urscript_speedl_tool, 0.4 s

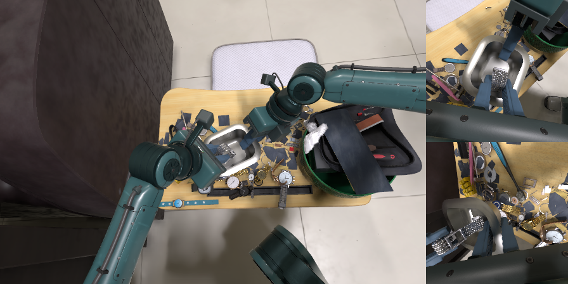R 25 589 208, -50 83 -24, 75 56 36, 15. L -42 543 168, 41 85 33, 63 0 -78, 19. Camera 729, -10 94 34, 99 10 0

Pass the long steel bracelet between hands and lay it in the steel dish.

speedl(in_tool([0.000, 0.000, 0.000, 0.00, 0.00, 0.00]), a=5) # right
rq_move(255) # right
speedl(in_tool([-0.018, 0.000, 0.075, 0.00, 0.00, 0.00]), a=5) # left
rq_move(255) # left
